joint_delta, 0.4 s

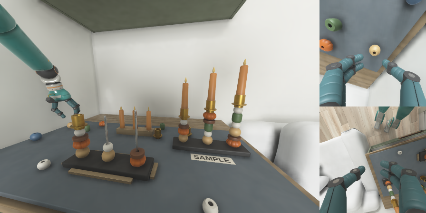R joints 126 56 -78 110 -64 91 150, 391 -69 294, 1 -1 -100, -36 93 -1, 34, tips 0 -26 146, 12 25 147, -12 25 147. L joints 65 117 -112 62 -21 44 77, 208 827 89, 22 15 -96, -82 56 -10, 42, tips 0 30 146, 12 -29 146, -12 -29 147. Torso joints 450. Base. Head 46 11. Camera 170 67 248, 68 70 -19, 72 -70 0

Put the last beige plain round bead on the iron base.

R500500500500500500500499t500501500i500500500m500500500 L498491488484521501486501t500500500i500500500m500500500 B500500500
